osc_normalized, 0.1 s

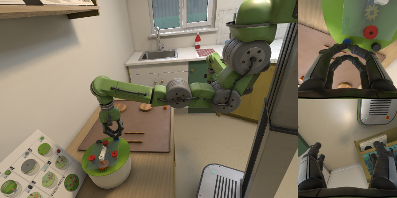R 251 -385 35, 0 0 -100, 0 100 0, 126, tips 18 -74 147, 18 74 147, -18 74 147, -18 -74 147. L 568 400 148, 0 0 -100, 76 65 0, 0, tips 18 5 146, 18 -6 146, -18 -6 147, -18 5 147. Base. Camera 101 813 647, 45 -74 -49, -88 -46 -12

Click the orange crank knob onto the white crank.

[0.000, 0.000, 0.000, 0.000, 0.000, 0.000, -1.00, 0.000, 0.000, 0.000, 0.000, 0.000, 0.000, 0.000, 0.000, 0.000, 0.000, 0.000, 0.000, -0.002, -0.014, 0.014, 0.000, 0.000, 0.000, 0.99, 0.000, 0.000, 0.000, 0.000, 0.000, 0.000, 0.000, 0.000, 0.000, 0.000, 0.000, 0.000, 0.000, 0.000, 0.000]
